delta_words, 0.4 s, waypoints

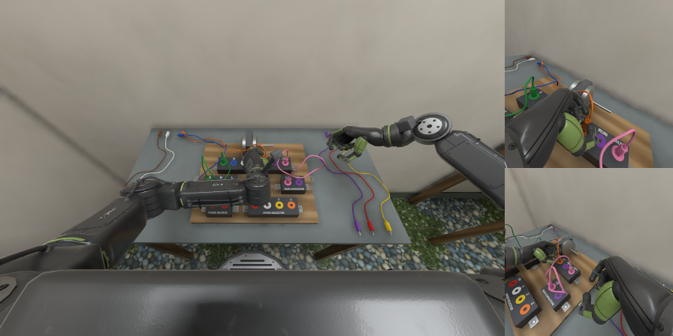R 258 433 341, -54 81 -25, -42 0 91, 12, tips 17 28 107, 17 66 108, 7 43 74, -10 40 66, -21 39 59. L 50 509 392, 53 62 58, 71 4 -70, 6, tips 18 -30 106, 18 -63 107, 6 -40 80, -10 -40 62, -22 -41 56. Base. Head 0 56. Camera 584, 0 83 56, 100 0 0

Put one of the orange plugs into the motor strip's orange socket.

R right 0 close 1t500500500i500499500m500500499r500500500l500500500 L up 4 tipnear 4 open 1t501500500i500500500m500498497r500500504l501502503 B500500500 E500499
